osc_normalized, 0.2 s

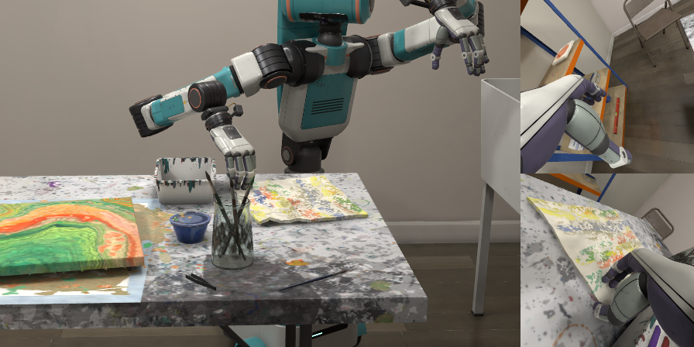R 366 -471 776, 2 0 -100, 100 9 2, 35, tips 15 22 122, 21 72 123, 4 72 122, -13 68 120, -28 71 108. L 637 -67 1047, 0 0 -100, -100 0 0, 93, tips 15 10 122, 21 -103 119, 4 -105 123, -13 -106 119, -28 -102 98. Camera 2002 -1551 1355, -79 55 -27, 57 82 0

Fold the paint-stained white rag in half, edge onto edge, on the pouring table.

[0.017, 0.002, 0.001, 0.000, 0.000, 0.000, 0.40, 0.000, 0.018, 0.001, 0.000, -0.007, 0.000, 0.000, -0.014, 0.006, 0.000, -0.025, 0.000, 0.000, -0.032, 0.001, 0.000, 0.000, 0.000, 0.000, 0.000, 0.000, -1.00, 0.000, 0.000, 0.000, 0.000, 0.000, 0.000, 0.000, 0.000, 0.000, 0.000, 0.000, 0.000, 0.000, 0.000, 0.000]
